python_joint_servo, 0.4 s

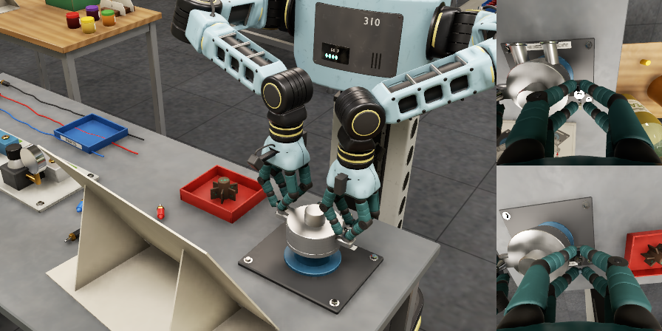R joints 101 11 -104 82 -78 79 -7, 478 11 122, 0 0 -100, -25 -97 0, 1, tips 18 -10 132, 19 8 132, -19 11 132, -19 -8 131. L joints 114 33 -122 94 -70 71 132, 499 149 121, 0 0 -100, 19 98 0, 2, tips 19 7 131, 19 -11 131, -19 -9 131, -19 14 131. Torso joints 679. Base. Camera 1302 406 756, -74 -42 -52, -49 87 -1
right.servo_j([1.762, 0.187, -1.818, 1.436, -1.358, 1.387, -0.115])
right.gripper.move(0.001)
right.move_thumb(0.018, -0.010, 0.132)
right.move_index(0.019, 0.008, 0.132)
right.move_middle(-0.019, 0.011, 0.132)
right.move_ring(-0.019, -0.008, 0.131)
left.servo_j([1.988, 0.568, -2.127, 1.646, -1.229, 1.244, 2.297])
left.gripper.move(0.002)
left.move_thumb(0.019, 0.007, 0.131)
left.move_index(0.019, -0.011, 0.131)
left.move_middle(-0.019, -0.009, 0.131)
left.move_ring(-0.019, 0.014, 0.131)
torso.move(0.679)
base.move(0.000, 0.000, 0.000)

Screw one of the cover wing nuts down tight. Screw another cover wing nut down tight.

right.servo_j([1.788, 0.179, -1.850, 1.441, -1.334, 1.368, 0.522])
right.gripper.move(0.000)
right.move_thumb(0.018, 0.018, 0.112)
right.move_index(0.019, -0.032, 0.098)
right.move_middle(-0.019, -0.033, 0.096)
right.move_ring(-0.019, 0.032, 0.098)
left.servo_j([1.938, 0.595, -2.059, 1.653, -1.283, 1.283, 1.590])
left.gripper.move(0.000)
left.move_thumb(0.018, -0.020, 0.112)
left.move_index(0.019, 0.033, 0.097)
left.move_middle(-0.019, 0.029, 0.100)
left.move_ring(-0.019, -0.028, 0.101)
